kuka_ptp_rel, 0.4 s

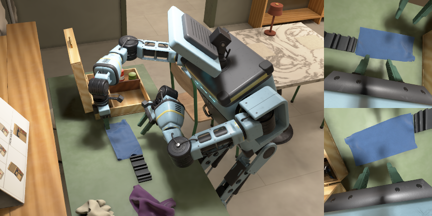R joints 123 36 -99 87 99 -86 -122, 553 -205 99, -9 3 -100, 14 99 1, 50. L joints 97 -6 -86 108 35 -107 94, 409 -122 85, 57 -8 -82, -14 -99 0, 48. Torso joints 389. Base. Camera 888 1020 1192, -35 -70 -62, -90 43 3

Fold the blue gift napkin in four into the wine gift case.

R: PTP_REL {A1 -1.84, A2 -1.58, A3 -0.81, A4 -0.17, A5 -0.26, A6 1.23, A7 -0.51}
R: GRIP(47.7)
L: PTP_REL {A1 -0.29, A2 -2.56, A3 1.00, A4 -8.10, A5 3.46, A6 3.04, A7 -1.64}
